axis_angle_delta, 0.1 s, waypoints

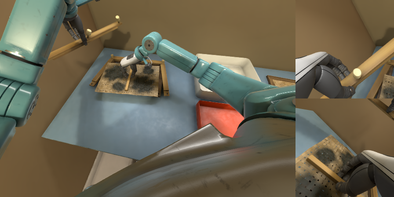R 567 -127 76, 3 6 -100, 57 82 7, 9, tips 15 34 124, 25 56 126, 7 58 125. L 648 20 269, 8 -3 -100, -91 -42 -6, 24, tips 15 -27 124, 24 -66 125, 7 -66 125. Base. Head -26 57. Camera 137 -30 514, 49 -23 -84, -44 -90 0

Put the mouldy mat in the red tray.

right position: -4.8 -1.3 1.4; rotation: -0.09 -0.08 0.99 4.7; gripper: 0.0; thumb: 0.3 1.4 -0.4; index: -0.3 -0.9 -0.3; middle: 0.0 -0.5 -0.2
left position: 0.1 0.0 0.0; rotation: -0.03 -0.03 -1.00 0.5; gripper: 1.0; thumb: 0.1 -1.8 -0.5; index: -0.1 0.9 -0.3; middle: -0.1 0.8 -0.3
base: 0.0 0.0 0.0
head: 0.2 0.0
